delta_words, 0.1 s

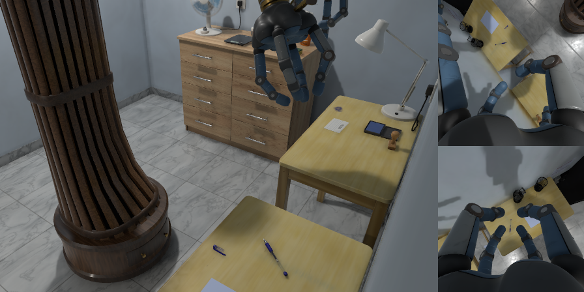R 163 279 636, 27 79 -55, -88 44 20, 45, tips 0 -32 179, 32 0 179, 0 32 179, -32 0 179. L 273 243 1032, -30 85 -44, -83 0 56, 32, tips 0 26 163, 143 0 160, 0 -25 163, -146 0 157. Camera 794, 0 54 84, 100 0 0

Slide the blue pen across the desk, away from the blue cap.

R down 19 open 1t500500501i500500500m500500500r500500500 L left 1 down 19 open 1t500500500i504500496m500500500r499500500
